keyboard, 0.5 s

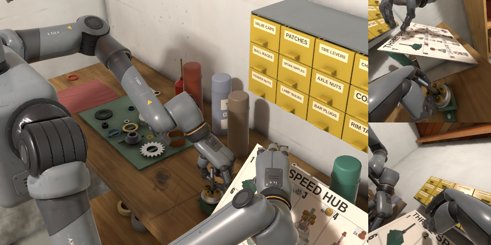R 150 649 815, 16 56 81, 8 -83 55, 12, tips 17 32 124, 25 61 124, 6 61 124, -14 61 121. L 46 810 943, 1 100 0, -82 1 57, 2, tips 16 -32 107, 25 -57 109, 6 -44 68, -13 -41 60. Base. Camera 1780, -3 54 84, 100 5 0

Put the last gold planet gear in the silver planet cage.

L> d2 f1 s1 x2
